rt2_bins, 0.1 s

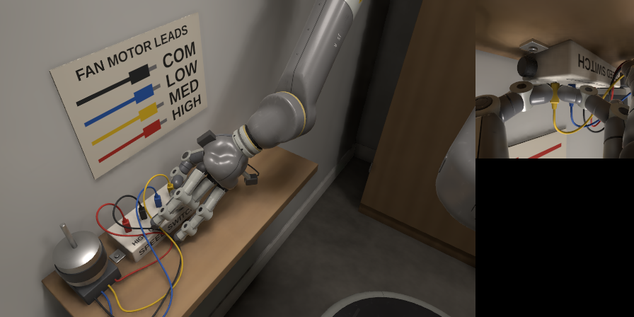R 575 260 897, 55 61 -57, -74 67 1, 5, tips 0 -15 158, 30 95 176, 0 13 160, -30 94 176. Camera 147 535 1399, 51 -57 -65, -76 -65 -3

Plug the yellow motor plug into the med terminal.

0 128 128 128 128 128 128 255 128 124 131 128 133 126 128 133 132 128 133 126
